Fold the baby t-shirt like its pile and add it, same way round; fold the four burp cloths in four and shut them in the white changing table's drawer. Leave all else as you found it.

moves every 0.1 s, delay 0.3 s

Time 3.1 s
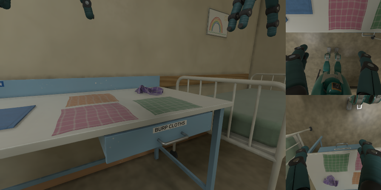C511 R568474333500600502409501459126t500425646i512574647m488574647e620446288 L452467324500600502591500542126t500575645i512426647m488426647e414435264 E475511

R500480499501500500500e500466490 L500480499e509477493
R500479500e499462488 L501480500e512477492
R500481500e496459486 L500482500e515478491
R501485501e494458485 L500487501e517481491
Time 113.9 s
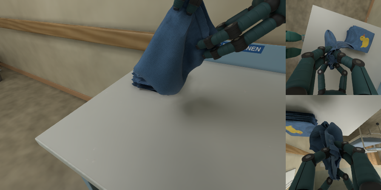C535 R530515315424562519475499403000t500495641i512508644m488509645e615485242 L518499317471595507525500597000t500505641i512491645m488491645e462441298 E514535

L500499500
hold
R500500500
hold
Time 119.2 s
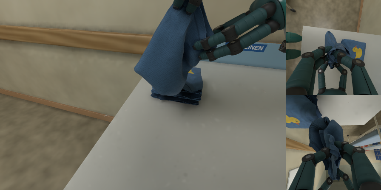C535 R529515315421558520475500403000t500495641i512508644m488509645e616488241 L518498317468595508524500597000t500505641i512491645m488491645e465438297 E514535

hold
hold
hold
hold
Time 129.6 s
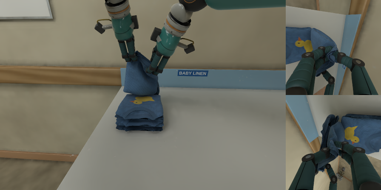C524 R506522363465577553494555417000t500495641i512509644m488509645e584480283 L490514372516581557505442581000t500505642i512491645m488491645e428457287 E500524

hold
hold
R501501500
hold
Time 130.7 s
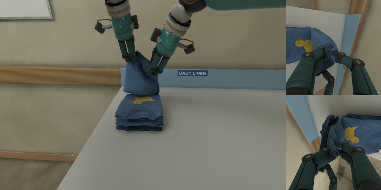C524 R507522363465577553494555417000t500495641i512509644m488509645e584480283 L490514372516581557505442581000t500505642i512491645m488491645e428457287 E500524

R499504489500503495500 L497510485499500500500
R500506489500503496500 L497512485
R500506489500503496500 L497512485499500500500
R501507489499503495500 L498514484498501500500
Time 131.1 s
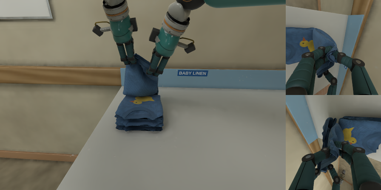C524 R507522360470579553494554416000t500495641i512509644m488509645e584479284 L489516367516581556505442582000t500505642i512491645m488491645e425456286 E500524

R500508488498503495500 L497514484497501501500
R500511488498503495500e496498501 L497515483
R499512488499503495500 L498516483498500500500
R499513489499503495500 L498517485498500500500
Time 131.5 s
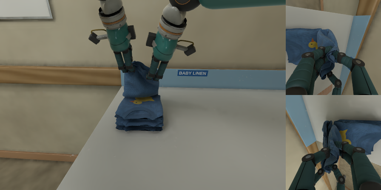C524 R507525355478581554494554416000t500495641i512509644m488509645e583479284 L488522361516582555506444582000t500505641i512491645m488491645e421457285 E500524

R499514490498503496500 L497517486497500500500
R500513491498502497500 L498515488
R500511492498501498500 L499514490498500500500
R500512492498501498500 L499515490498500500500
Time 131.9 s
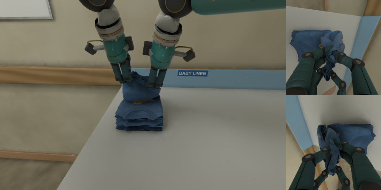C524 R507531350486583553494553415000t500495641i512509644m488509645e581479284 L487529353516584552506447584000t500505641i512491645m488491645e418459284 E500524

R499512493498501499500 L499514491498500500500
R499512494498501499500 L499513492
R500512494 L500513493498500500500
R500512495499501498500 L500514493e502503501
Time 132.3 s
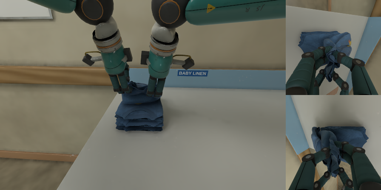C524 R507536346491585551494551414000t500495641i512509644m488509645e580481284 L486536349516586549506449586000t500505641i512491645m488491645e416462284 E500524

R499511496498501498500 L500512495499500500500
R499507498 L500507497499500500500
hold
hold
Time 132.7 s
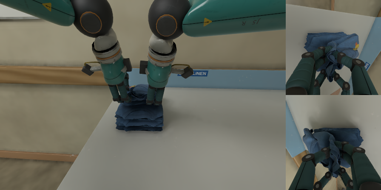C524 R507542344493587549494549413000t500495641i512509644m488509645e579484284 L486542345516587547506451587000t500505641i512491645m488491645e416464284 E500524

hold
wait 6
R500502499496500501500
R501504498492500501500
R500504497490500501500
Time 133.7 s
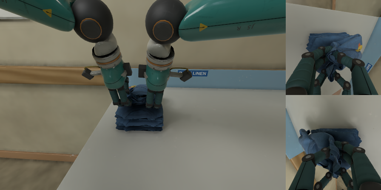C524 R506543343494587548494548412000t500495641i512509644m488509645e578485284 L486543344516587546506452588000t500505641i512491645m488491645e416465284 E500524

R500504497491500501500t500520488
R500503497494500500500t500513493i500488494m500485493
R500502497t500499501i500499500m500498499
R500500497t500487504i500508502m500508501
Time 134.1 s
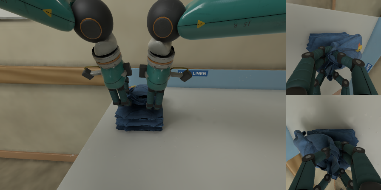C524 R506545342493592539493539408000t500495641i512509644m488509645e577485284 L486543344516587546506452588000t500505641i512491645m488491645e416465284 E500524

R500500496t500486504i500508502
R500501496t500482504i500513502m500512501
R500501497t500493502i500506501m500505501
R500501497t500494500i500510500m500507500
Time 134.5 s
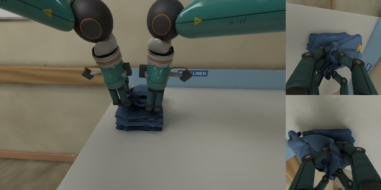C524 R506546341493594534493534406002t500492643i512511645m488512646e576485285 L486543344516587546506452588000t500505641i512491645m488491645e416465284 E500524

R500502496i500509501m500504500
R500502496t500495500i500514501m500509500
R500502496t500497500m500507500
R500502496t500494500i500516501m500511500
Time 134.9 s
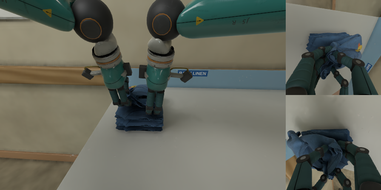C524 R506546339493594534493534406025t500477646i512518646m488520647e577485284 L486543344516587546506452588000t500505641i512491645m488491645e416465284 E500524

R500503496i500515501m500509500
R500503491498500500500i500514501m500508500
R499503486496500500500i500512501m500505500
R499503486496500501500
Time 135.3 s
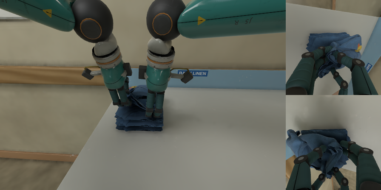C524 R506546338493594535494534406038t500472646i512526646m488528646e577485284 L486543344516587546506452588000t500505641i512491645m488491645e416465284 E500524

R499502487496500501500m500501501
R500500490495500500500i500497501m500497501
R500498492496500501500i500492500m500495500
R500495493498500502500i500491500
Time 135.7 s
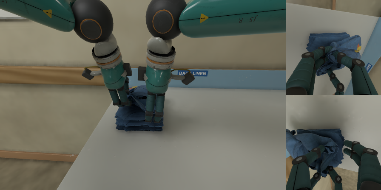C524 R506546333492595531494530405050t500469646i512537646m488535646e578485284 L486543344516587546506452588000t500505641i512491645m488491645e416465284 E500524

R501491494499499503500
R502485495500499504500
R503482495500499505500
R503480497500499505500
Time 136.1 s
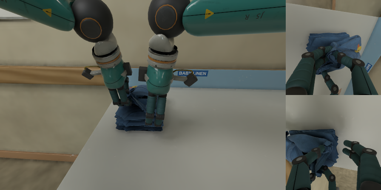C524 R506545329491596526493525403046t500469646i512533647m488531647e580485284 L486543344516587546506452588000t500505641i512491645m488491645e416465284 E500524

R503481498500499504500t500504500i500496500m500496500
R502483501t500505499i500497499m500497500
R502486504501499501500t500515496i500489498m500490498
R503487509501500502500t500503500i500498500m500498500
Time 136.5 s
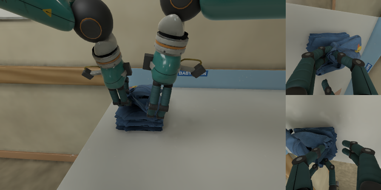C524 R507538327484595526493525403045t500469646i512530647m488531646e585483282 L486543344516587546506452588000t500505641i512491645m488491645e416465284 E500524

R504488514501500502500t500509497i500492498m500492498
R504489519t500494502i500503501m500502501
R504489522502499501500
R504489526
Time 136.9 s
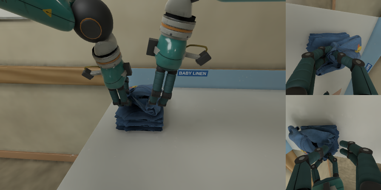C524 R508531329481594527493526404027t500479644i512523646m488524646e588480282 L486543344516587546506452588000t500505641i512491645m488491645e416465284 E500524

R505490529502500501500
R505491532
R506492532501500501500
R503495520501500501500
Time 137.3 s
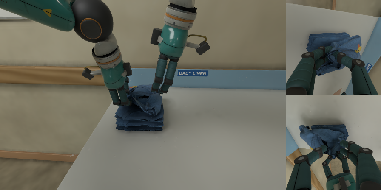C524 R510526338479594528494528404034t500474645i512525646m488525646e586478283 L486543344516587546506452588000t500505641i512491645m488491645e416465284 E500524

R501498507
hold
hold
R498507505501500499500
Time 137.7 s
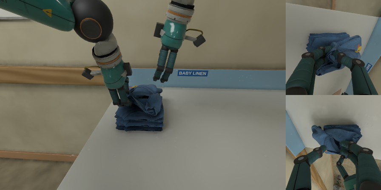C524 R512523350478593529493529404035t500473646i512526647m488525647e582476284 L486543344516587546506452588000t500505641i512491645m488491645e416465284 E500524

R495514510502501497500
R494517512502501497500
R495515511502501497500
R496514510502501497500
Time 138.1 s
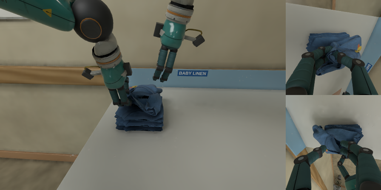C524 R512524351478593530493530405035t500473646i512526647m488525647e581476285 L486543344516587547506452588000t500505641i512491645m488491645e416465284 E500524

R496513509502501496500
R497513507502501496500
R497512505502501497500
R498511504501501498500
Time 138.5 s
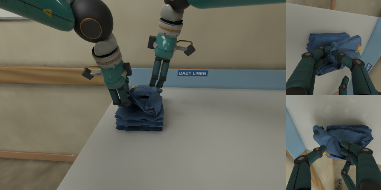C524 R509531356483593533493532406035t500473646i512526647m488525647e574478286 L486543344516587546506452588000t500505641i512491645m488491645e416465284 E500524

R500511504501501498500
R499510503
R499510502500501499500
R499509502500501498500
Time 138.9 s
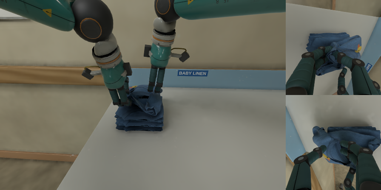C524 R508536359488593535494535406035t500473646i512526647m488525647e570480287 L486543344516587546506452588000t500505641i512491645m488491645e416465284 E500524

R499509502
R499508502500500498500
R500507501
hold
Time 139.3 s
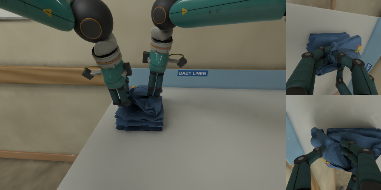C524 R508541360491593536493535407035t500473646i512526647m488525647e567482287 L486543344516587546506452588000t500505641i512491645m488491645e416465284 E500524

hold
R500501500
hold
hold
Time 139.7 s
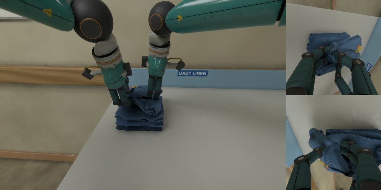C524 R508543360492593536494535407035t500473646i512526647m488525647e565483287 L486543344516587546506452588000t500505641i512491645m488491645e416465284 E500524

R500501499
R500503499
R500504499
R500504499t500501500
R500503499t500506498i500497499m500496499
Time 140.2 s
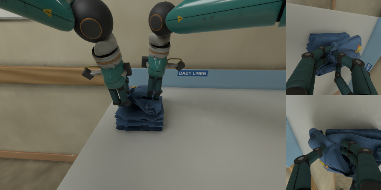C524 R508543360492593536494535407035t500473646i512526647m488525647e565483287 L486543344516587546506452588000t500505641i512491645m488491645e416465284 E500524

R500503499t500512497i500493499m500492498
R500503499t500518494i500488497m500486496
Rt500518493i500486496m500485496
R500501500t500514494i500487496m500487496
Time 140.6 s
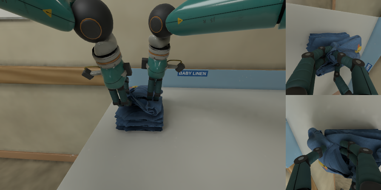C524 R508544360492593536494535407032t500475645i512524646m488525646e565484286 L486543344516587546506452588000t500505641i512491645m488491645e416465284 E500524

R500501499t500509497i500490498m500491498
Rt500504501i500495500
R500501499i500497501m500495500
hold
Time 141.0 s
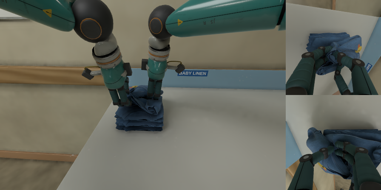C524 R508545359492593536494535407000t500495638i512510642m488509642e565484286 L486543344516587546506452588000t500505641i512491645m488491645e416465284 E500524

R500501499t500504500i500496500m500494499
Rt500508496i500493497m500490496
R500501499t500510496i500492497m500489496
Rt500510495i500492496m500489495
